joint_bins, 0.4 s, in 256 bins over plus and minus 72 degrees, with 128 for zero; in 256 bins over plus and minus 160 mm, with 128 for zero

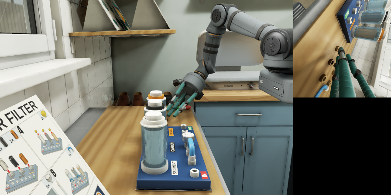R joints -51 110 60 105 46 72 40, 517 -11 905, 58 60 -56, -27 78 56, 29. Torso joints 793. Base. Camera 540 948 1207, 8 -97 -24, -100 -7 -3

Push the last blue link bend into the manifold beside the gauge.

126 129 129 127 128 128 129 57 160 128 128 128
